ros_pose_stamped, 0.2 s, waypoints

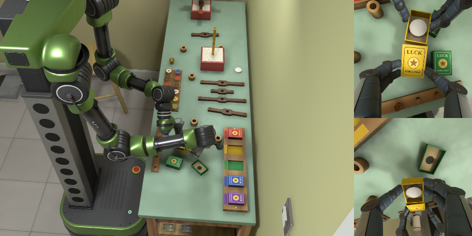R 499 -93 827, -23 11 -97, -42 -91 0, 38, tips 0 -28 145, 12 28 146, -12 28 146. L 401 -53 818, 38 -13 -92, -34 -94 -1, 43, tips 0 30 145, 12 -30 146, -12 -30 147. Base. Camera 477 -1094 2259, -4 63 -77, 100 7 0
right_pose: {position: {x: 0.4993, y: -0.0934, z: 0.8273}, orientation: {x: -0.968, y: 0.214, z: 0.125, w: 0.028}}
right_gripper: {position: 0.0384}
right_thumb: {thumb_x: 0.0000, thumb_y: -0.0277, thumb_z: 0.1454}
right_index: {index_x: 0.0115, index_y: 0.0278, index_z: 0.1463}
right_middle: {middle_x: -0.0115, middle_y: 0.0278, middle_z: 0.1460}
left_pose: {position: {x: 0.4011, y: -0.0534, z: 0.8177}, orientation: {x: 0.964, y: -0.170, z: 0.200, w: 0.030}}
left_gripper: {position: 0.0432}
left_thumb: {thumb_x: 0.0000, thumb_y: 0.0302, thumb_z: 0.1448}
left_index: {index_x: 0.0115, index_y: -0.0302, index_z: 0.1465}
left_middle: {middle_x: -0.0115, middle_y: -0.0300, middle_z: 0.1466}
base: {forward: 0.0000, left: 0.0000, turn_left: 0.000}

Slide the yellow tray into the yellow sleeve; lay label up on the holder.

right_pose: {position: {x: 0.4941, y: -0.0929, z: 0.8257}, orientation: {x: -0.968, y: 0.214, z: 0.125, w: 0.028}}
right_gripper: {position: 0.0244}
right_thumb: {thumb_x: 0.0000, thumb_y: -0.0182, thumb_z: 0.1429}
right_index: {index_x: 0.0115, index_y: 0.0196, index_z: 0.1447}
right_middle: {middle_x: -0.0115, middle_y: 0.0217, middle_z: 0.1454}
left_pose: {position: {x: 0.4021, y: -0.0536, z: 0.8188}, orientation: {x: 0.964, y: -0.170, z: 0.202, w: 0.030}}
left_gripper: {position: 0.0289}
left_thumb: {thumb_x: 0.0000, thumb_y: 0.0217, thumb_z: 0.1428}
left_index: {index_x: 0.0115, index_y: -0.0224, index_z: 0.1444}
left_middle: {middle_x: -0.0115, middle_y: -0.0221, middle_z: 0.1449}
base: {forward: 0.0000, left: 0.0003, turn_left: 0.000}
